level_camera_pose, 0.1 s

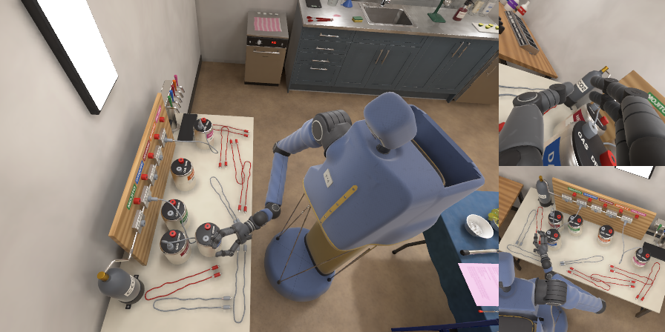R -78 1209 360, -79 -7 -61, -39 -71 58, 28, tips 0 -26 176, 15 24 178, -15 25 178. Base. Camera 1460, 5 82 57, 100 -6 0
R480802340421493439461429558028t500500500i500500500m500500500 B500500500

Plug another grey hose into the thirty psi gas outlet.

R484804343435494424459419541028m500501500
